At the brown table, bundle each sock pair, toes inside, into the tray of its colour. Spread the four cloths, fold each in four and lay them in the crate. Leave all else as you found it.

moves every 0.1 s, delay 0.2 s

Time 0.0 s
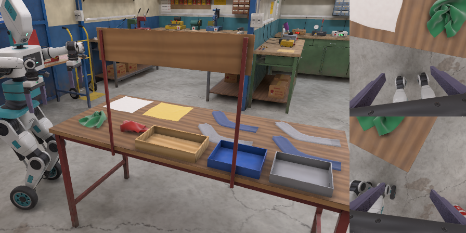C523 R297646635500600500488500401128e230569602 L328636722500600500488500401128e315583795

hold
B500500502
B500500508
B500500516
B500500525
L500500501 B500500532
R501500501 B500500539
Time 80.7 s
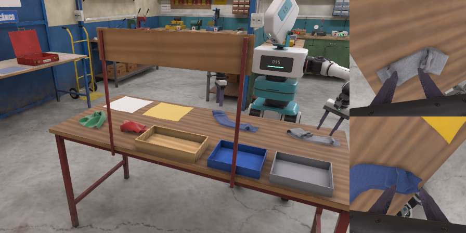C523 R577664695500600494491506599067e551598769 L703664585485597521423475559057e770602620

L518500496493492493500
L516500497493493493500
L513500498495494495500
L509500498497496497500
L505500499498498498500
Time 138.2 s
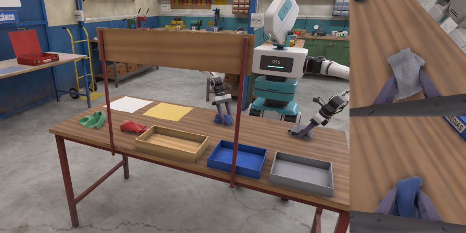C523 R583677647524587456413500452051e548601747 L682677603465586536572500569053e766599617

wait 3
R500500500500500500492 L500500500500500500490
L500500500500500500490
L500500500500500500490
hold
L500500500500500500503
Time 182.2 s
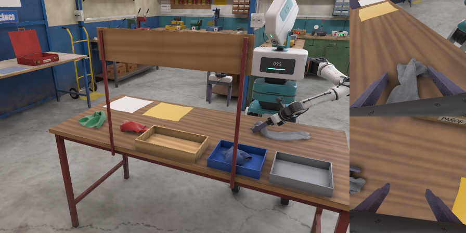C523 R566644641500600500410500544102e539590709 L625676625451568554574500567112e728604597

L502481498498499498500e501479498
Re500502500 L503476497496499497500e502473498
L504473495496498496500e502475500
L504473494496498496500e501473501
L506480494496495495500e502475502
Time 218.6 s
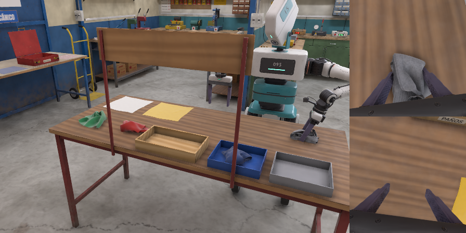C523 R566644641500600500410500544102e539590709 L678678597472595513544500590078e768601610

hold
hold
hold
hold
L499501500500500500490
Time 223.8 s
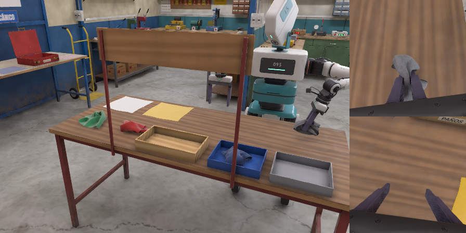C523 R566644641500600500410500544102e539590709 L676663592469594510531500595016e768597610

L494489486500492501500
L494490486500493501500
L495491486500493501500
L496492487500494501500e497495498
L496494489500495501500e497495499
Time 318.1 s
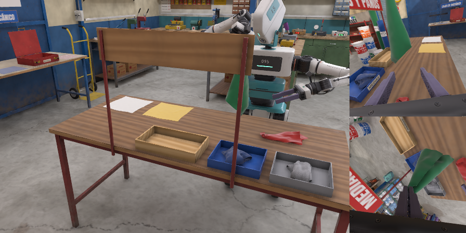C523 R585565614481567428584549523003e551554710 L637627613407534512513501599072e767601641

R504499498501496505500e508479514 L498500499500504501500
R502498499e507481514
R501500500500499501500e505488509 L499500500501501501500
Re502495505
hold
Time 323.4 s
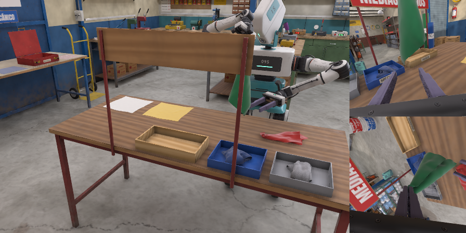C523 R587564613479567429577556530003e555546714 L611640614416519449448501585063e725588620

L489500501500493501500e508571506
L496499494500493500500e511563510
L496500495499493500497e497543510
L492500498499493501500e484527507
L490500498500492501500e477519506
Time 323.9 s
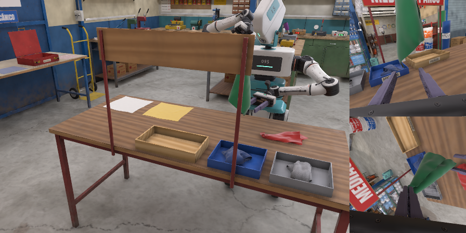C523 R588564613479567428577556530003e555546714 L604641613426518435434500575063e718613621

L491499498500493500500e478515506
L493500499500494500500
L497500500
hold
hold
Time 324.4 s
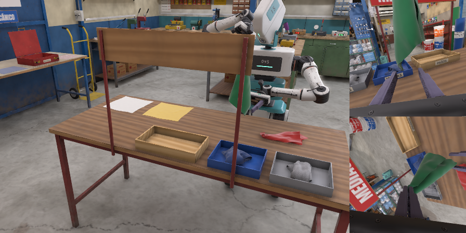C523 R587564613479567429577556530003e555546714 L600641612436518426424500565060e707624625

hold
hold
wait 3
L502499500
L504497499
L506495499
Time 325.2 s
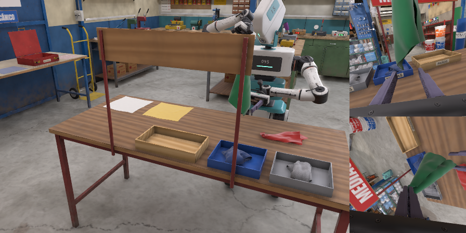C523 R587564613480567429577556530003e555546714 L599641613436517425424500565060e707624625

L508494499e509503501
L506492500e508510504
L504491500e506513506
L502490500e504513506
L501489500e502516508
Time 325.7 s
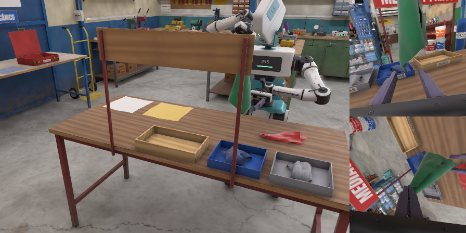C523 R588564613480567428577556530003e555546714 L603638612436518425424500565060e711625625

L500487500e500519510
L500486500e499520511
L500487500e498519512
L501489499e497517512
L501491499e497514510
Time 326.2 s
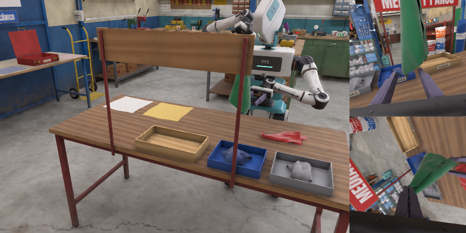C523 R587564613480567429577556530003e555546714 L603631612436518425424500565060e712635629

L500494500e497510507
hold
L500499500
hold
hold
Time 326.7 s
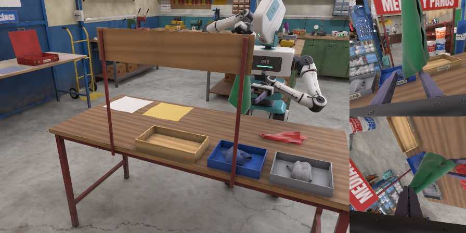C523 R587564613480567429577556530003e555546714 L603628612436517425424500565060e711641634

L500500500500499500485
hold
hold
hold
hold
hold
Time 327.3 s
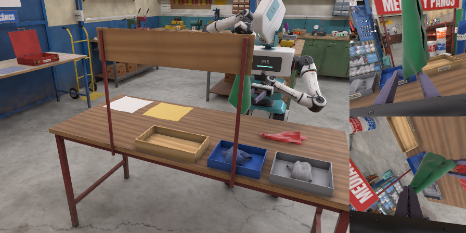C523 R587564613480567429577556530003e555546714 L603627612437517425424500564045e711641634

L500500500500500500485
hold
hold
hold
L500500500500500500485
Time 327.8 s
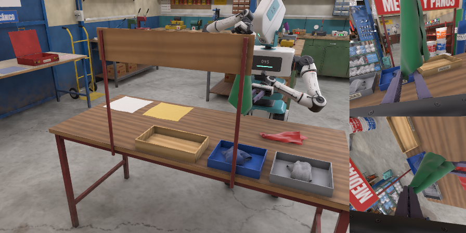C523 R588564613480567429577556530003e555546714 L603627612437517425424500564030e711641634

hold
hold
hold
L500500500500500500493
L500500500500500500493
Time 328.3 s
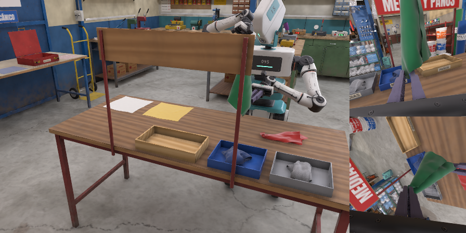C523 R587564613480567429577556530003e555546714 L603627612437517425424500564015e711641634

L500500500500500500495
hold
hold
hold
hold
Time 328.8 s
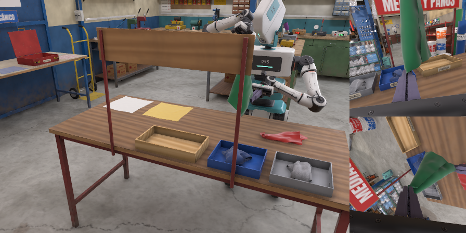C523 R587564613480567429577556530003e555546714 L603627612437517425424500564002e711641634

hold
hold
hold
hold
hold
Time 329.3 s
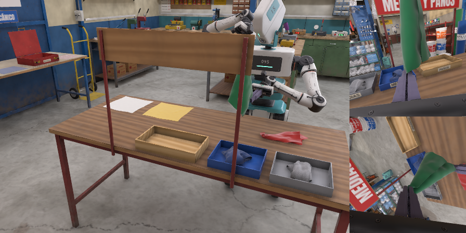C523 R587564613480567429577556530003e555546714 L603627612437517425424500564002e711641634

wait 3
R500500500500501499500 L500500500499502500500
R500500500500501498500 L501499500498504500500
R500501500499502497500 L501499500496507501500
R500501500499503496500 L501498500495509501500e524501502
R500502501499503496500 L501498499494510501500e528503505
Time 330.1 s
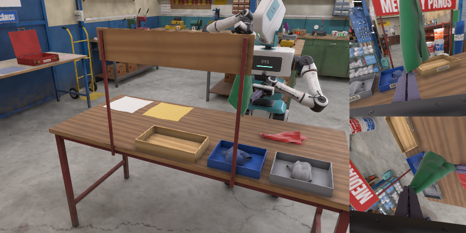C523 R587564613480567429579554529003e555546714 L603627612433515427426502568002e713640633

R499502501499503495500 L501497498493511501500e531487496
R498502501499504495500 L502497499493512501500
R498502502499504494500 L502497500493513500500
R497501503498504493500 L502497500494513499500e528476494
R495500504498505492500 L501497499495513499500e525469491
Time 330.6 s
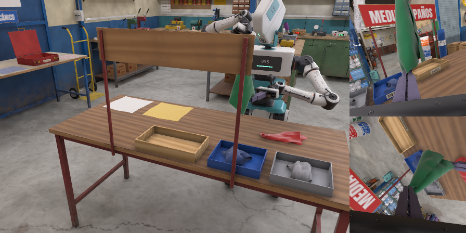C523 R587566614481567428585548522003e554547715 L604626611420506441442509581002e728636632

R492501505498506491500 L501496499496513498500
R490501506498506491500 L502496499496514498500e521473496
R488501507498506491500 L502495499495514498500e518473497
R486501507499506490500 L502495499495513498500e514477498
R487502507499506490500 L501495500496513498500e510479498
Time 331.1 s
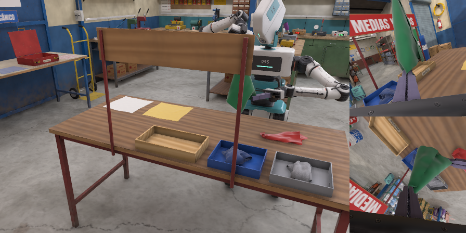C523 R583566616485567427594534511003e549549718 L605624611407503463464519591002e741622629

R487502507499507489500 L500496500497513497500e507481498
R487502508499507489500 L500495500498512497500e504480497
R487503508498507489500 L500494500498512497500
R486504508498507488500 L500494499498512496500
R486504508499507488500 L500493500498512497500
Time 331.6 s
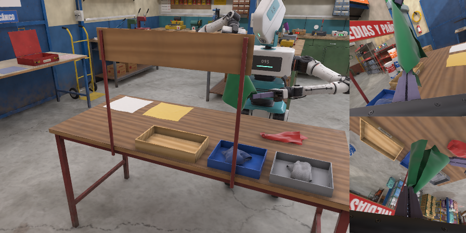C523 R576567621489568427599514498003e544553724 L605621611401506485487526596002e746611628

R486505508499507488500 L500493501498512497500e495496497
R486505508499507488500 L500494501497512496500e494499497
R486505508500506489500 L500494500494509495500e495496497
R487506507500506490500 L499494501490506495500e496493497
R487507507500506490500 L498494501489505495500
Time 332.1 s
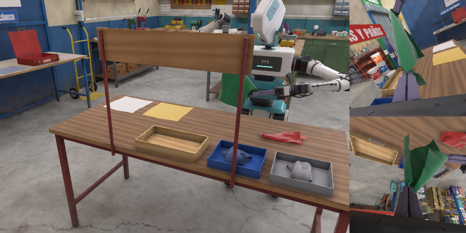C523 R568570625495567426598491485003e538560731 L606618611401513507511531594002e745607626

R487507508500505491500 L498494500489505495500
R487507508500505491500 L498494501488505495500
R487508508500505490500e494508514 L498494502488505494500
R487509507500505490500 L497494501488505494500
R488508507500505490500 L497494501488505495500
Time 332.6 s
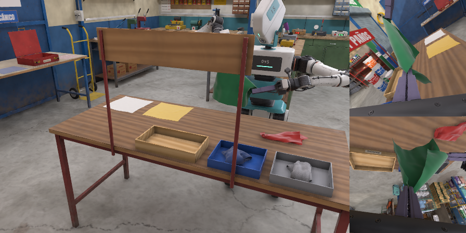C523 R561574630500568426593473475003e534565737 L605614611404524513524549584002e742601624

R489509507501505490500 L498494502488504495500
R489509507501505491500 L498494502487504495500
R489509507501505491500 L497494501487503495500
R489510507501504491500 L497494501487502495500
R488510506501504492500 L496493502487501496500
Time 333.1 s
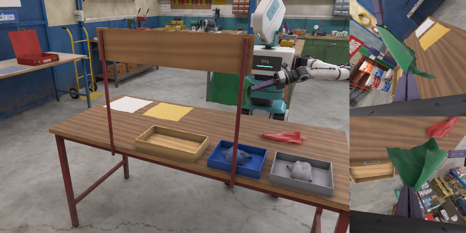C523 R554579634506567426583456466003e531571744 L603611612408537513536564568002e738592623

R489510507502504492500 L496493502487501496500
R489511507502504491500 L496493502487501496500
R489511506501504491500 L496493502487501496500
R490511506501505491500 L496494502487501496500e494479503
R492511505502505491500 L497495502487501496500
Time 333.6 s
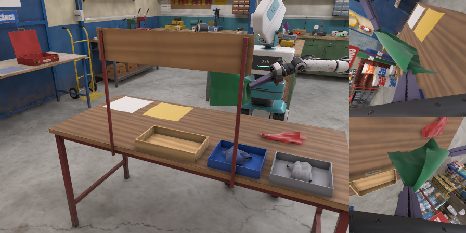C523 R548585637511568427572444459003e529576750 L601607613411546505543576549002e735583623

R493511504502504492500 L497495502486502496500
R494511504502504492500 L498496501487501495500
R496511503502504491500 L498498501492498496500
R498510502502504491500 L499499501496495498500
R499510502502504492500 L500499500501491500500
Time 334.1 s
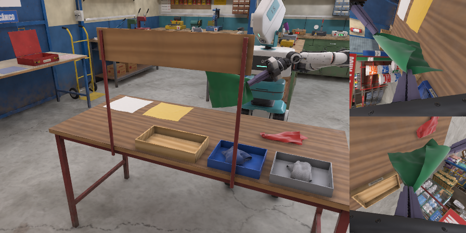C523 R544591640517568428558434451003e528581754 L599604614415553494549582529002e731572625

R499510502502505493500e500502506 L500499500505489500500
R499510502503505492500e500501504 L499499501506488500500
R499510502503504492500e500502503 L499499500506487500500
R499511501503504493500 L500500500506487500500e494485506
R499509501502504492500 L500500500507488501500
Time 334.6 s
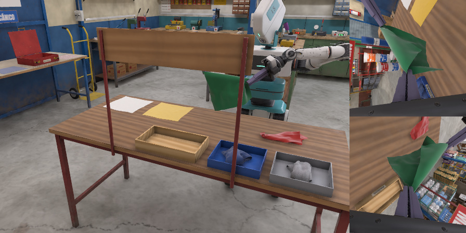C523 R544596641522568429542428444003e528583756 L599604614418554481543580542002e729564627

R500510502503504492500 L501500500507488501500
R500510501503505493500 L501500500507488500500
R500509500502504493500 L501500500506488500500
R500508501502503494500 L501500500505490500500
R500506501502502496500 L501500500504493500500
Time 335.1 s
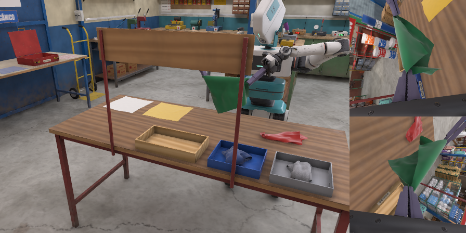C523 R543602641525567431527426438003e528584758 L599604614424557470531574560002e726558629

R501504500501502497500 L501500500503495500500
hold
hold
hold
hold
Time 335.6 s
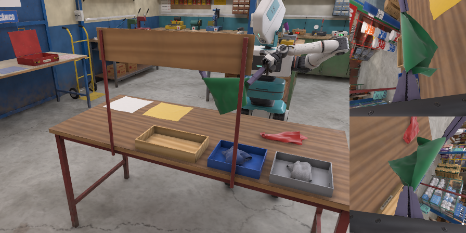C523 R544604642527567431520426436003e528585758 L600604614427559465525570567002e723556630

hold
hold
hold
hold
hold
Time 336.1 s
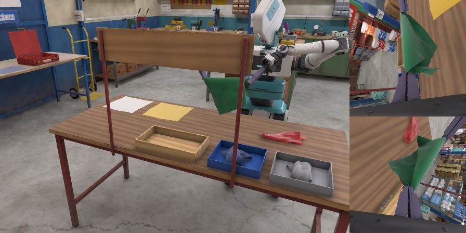C523 R544604642527567431520426436003e528585758 L600604614427559465525570567002e723556630

hold
hold
hold
hold
hold
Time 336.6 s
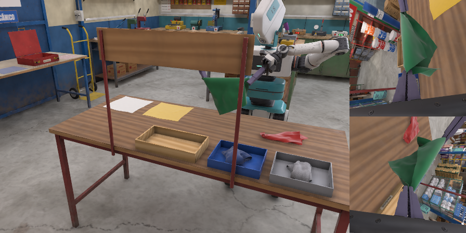C523 R544604642527567431520426436003e528585758 L600604614427559465525570567002e723556630

hold
hold
hold
hold
R503500493500498500500 L504501501501498501500
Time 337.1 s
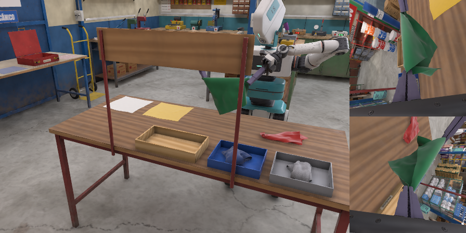C523 R544604642527567431520426436003e528585758 L600604614427559465525570567002e723556630

R506501485500497500500 L510501502502497501500
R510502477500495500500 L515502503504495501500
R513503472499493500500 L518504506505494501500e512497504
R514506471499492501500 L520506508505492501500
R514508473499491501500 L520508509506491501500
